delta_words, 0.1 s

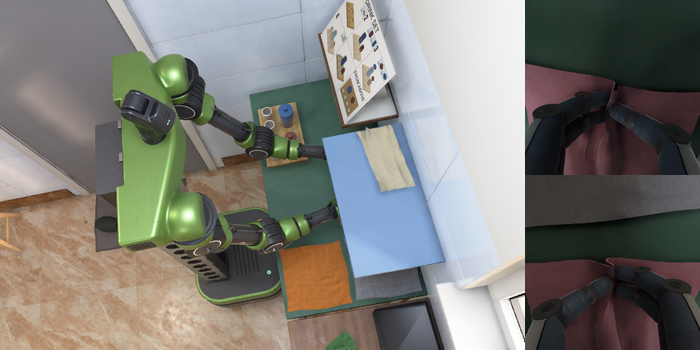R 194 1811 552, 0 100 0, -100 0 -9, 4, tips 0 -10 140, 12 12 143, -12 11 143. L 189 1812 746, -1 100 0, 100 1 8, 0, tips 0 5 138, 12 -11 142, -12 -12 142. Base. Camera 1825, -12 91 39, 99 13 0

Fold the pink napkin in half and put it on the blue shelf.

R right 1 down 3 close 3t500500502i500498501m500499501 L right 1 down 2 tipaway 0t500501503i500502501m500504501 B500500500
